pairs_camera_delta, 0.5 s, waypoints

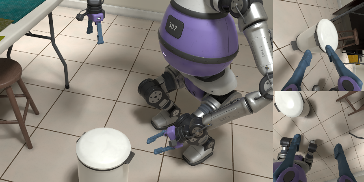R -191 -252 1414, -6 80 60, -53 -54 66, 100. L 74 234 1315, -83 42 38, -53 -81 -26, 43. Camera 1410, 6 -80 -60

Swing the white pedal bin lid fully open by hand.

R: position x=+0 y=+0 z=+0 rotation rx=+0.1 ry=+0.0 rz=+0.0 | L: position x=-30 y=+49 z=+43 rotation rx=+6.9 ry=-17.6 rz=+4.1
